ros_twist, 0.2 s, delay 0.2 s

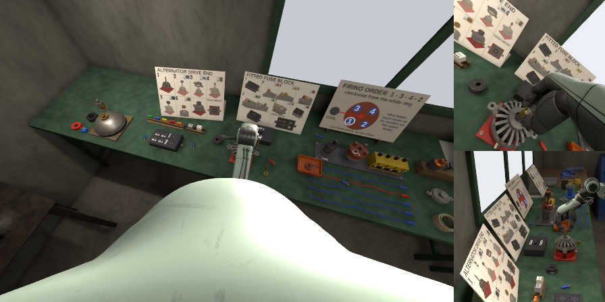R 586 -101 159, 2 -1 -100, 96 -29 2, 14, tips 20 37 148, 31 70 150, 8 70 150, -13 51 67. Camera 97 -2 918, 50 -1 -87, -2 -100 0

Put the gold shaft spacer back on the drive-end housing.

twist: {linear: {x: -0.004, y: 0.000, z: -0.053}, angular: {x: 0.00, y: 0.00, z: 0.00}}
gripper: {position: 0.000}
thumb: {thumb_x: 0.000, thumb_y: 0.000, thumb_z: 0.000}
index: {index_x: 0.000, index_y: 0.000, index_z: 0.000}
middle: {middle_x: 0.000, middle_y: 0.000, middle_z: 0.000}
ring: {ring_x: 0.000, ring_y: 0.000, ring_z: 0.000}
